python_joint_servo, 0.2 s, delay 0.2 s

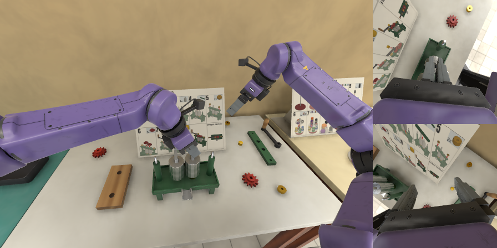R joints 117 72 92 91 69 111 -46, 538 -376 253, 38 25 -89, 56 -83 0, 94. L joints 123 9 81 89 108 72 -31, 422 -153 195, 2 -46 -89, -100 -5 0, 10. Torso joints 569. Base. Camera 134 -29 539, 75 -26 -60, -33 -95 0
right.servo_j([2.047, 1.251, 1.610, 1.595, 1.201, 1.942, -0.812])
right.gripper.move(0.094)
left.servo_j([2.144, 0.158, 1.418, 1.560, 1.879, 1.255, -0.547])
left.gripper.move(0.010)
torso.move(0.569)
base.move(0.000, 0.000, 0.000)

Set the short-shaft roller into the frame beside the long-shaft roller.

right.servo_j([2.047, 1.253, 1.611, 1.599, 1.201, 1.942, -0.810])
left.servo_j([2.134, 0.170, 1.416, 1.580, 1.875, 1.236, -0.534])
left.gripper.move(0.000)
